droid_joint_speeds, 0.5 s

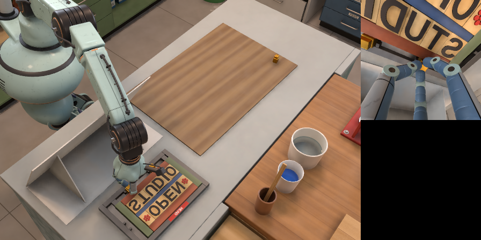R joints 96 67 49 3 67 74, -114 -676 42, -8 3 -100, -99 -15 7, 7, tips 0 -7 146, 12 6 148, -12 6 148. Torso joints 279. Base. Camera -364 -1230 1116, 38 48 -79, 79 -61 1

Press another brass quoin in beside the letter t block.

[-0.01, 0.06, -0.06, -0.01, 0.01, 0.01, 1.00, 0.000, -0.010, 0.006, 0.027, 0.011, 0.013, -0.024, 0.010, 0.011, 0.000, 0.000, 0.000, 0.000]
